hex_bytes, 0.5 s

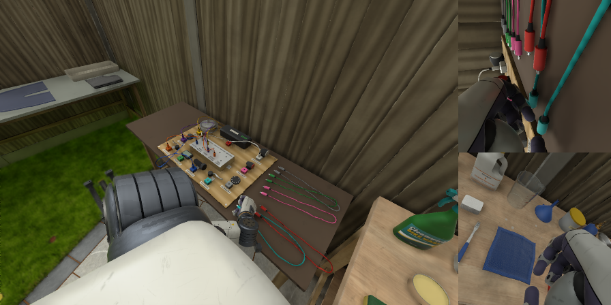R 538 357 -304, 0 100 0, 85 0 52, 6, tips 18 32 106, 18 62 108, 7 44 74, -10 40 66, -22 39 59. L 44 744 420, -52 65 55, -73 0 -68, 10, tips 17 -29 107, 18 -65 108, 6 -43 74, -10 -40 66, -21 -40 59. Base. Head 58 43. Camera 1559, 0 69 73, 100 0 0

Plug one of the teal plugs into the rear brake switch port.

800800800800800800EE080080080080080080080080080080080080080080080087A7DE86D7F97E380DE53800800800800800800800800800800800800800800800800800800800800
